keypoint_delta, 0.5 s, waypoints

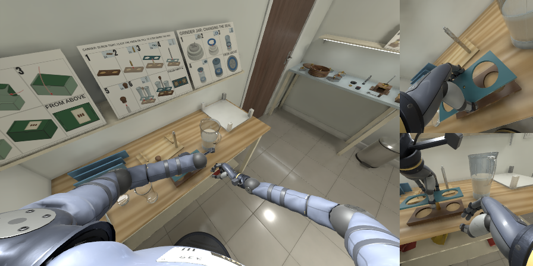R 80 723 343, -72 69 7, -11 -21 97, 14, tips 15 32 125, 23 61 126, 7 61 125, -10 40 66, -21 39 60. L -73 704 386, -7 100 -2, 64 3 -77, 77, tips 15 -1 124, 22 -94 125, 4 -91 125, -12 -95 122, -28 -94 107. Base. Head 11 48. Camera 778, 0 74 67, 100 0 0

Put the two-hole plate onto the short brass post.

R499500499500499507502501498t500500500i500500500m500500500r500500500l500500499 L500508499491500511509500490t502478500i500514501m500501500r501504500l500502501 B501500500
